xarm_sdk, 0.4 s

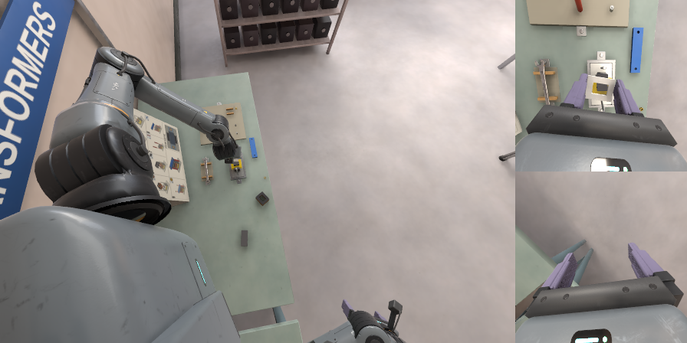R 398 -280 142, 18 14 -97, 68 -73 2, 94. L 272 456 108, 17 31 -94, 88 -48 0, 49. Base. Head 62 69. Camera 186 49 923, 17 32 -93, 88 -47 0
right.set_servo_cartesian([398.1, -279.7, 142.3, 179.1, -13.2, 43.3])
right.set_gripper_position(850)
left.set_servo_cartesian([272.4, 456.0, 108.1, 179.8, -20.7, 61.5])
left.set_gripper_position(442)
base.move(0.0, 0.0, 0.0)
head.move(62.1, 68.7)

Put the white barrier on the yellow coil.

right.set_servo_cartesian([397.9, -279.8, 142.1, 179.1, -13.2, 43.2])
left.set_servo_cartesian([277.9, 446.7, 69.6, 179.9, -20.8, 71.4])
left.set_gripper_position(383)
base.move(-0.1, -0.1, 0.0)
head.move(62.0, 68.7)
